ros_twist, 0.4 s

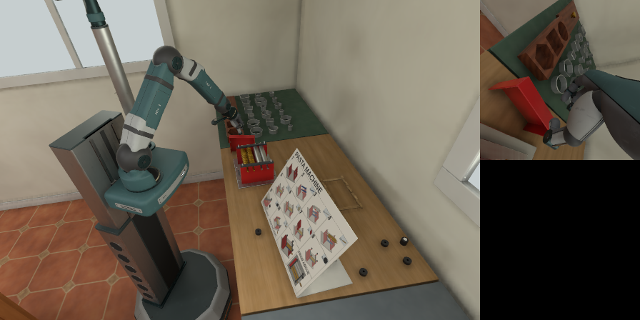R 247 555 133, 42 1 -91, -25 96 -10, 23, tips 17 21 106, 17 73 108, 6 44 74. Base. Camera 670 -530 865, -30 72 -62, 94 33 -8

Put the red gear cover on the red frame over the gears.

twist: {linear: {x: 0.004, y: -0.014, z: -0.062}, angular: {x: -0.02, y: 0.07, z: -0.09}}
gripper: {position: 0.023}
thumb: {thumb_x: 0.000, thumb_y: 0.000, thumb_z: 0.000}
index: {index_x: 0.000, index_y: 0.000, index_z: 0.000}
middle: {middle_x: 0.000, middle_y: 0.000, middle_z: 0.000}
cmd_vel: {linear: {x: 0.000, y: 0.000}, angular: {z: 0.000}}
